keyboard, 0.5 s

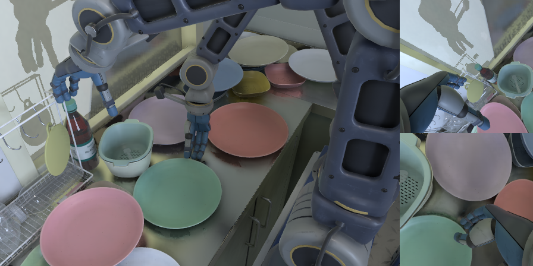R -33 616 606, -21 71 -68, 21 71 68, 20, tips 13 23 104, 18 56 105, 3 56 105, -10 56 102. L -192 369 491, 0 100 0, 85 0 -53, 81, tips 13 10 103, 18 -89 104, 3 -89 105, -11 -90 102. Camera 654, -1 67 74, 100 1 0

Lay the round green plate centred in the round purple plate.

R> a2 f17 s10 l1 x16 thumb 0 4 1 index 0 -9 0 middle 0 -10 0 ring 0 -8 0
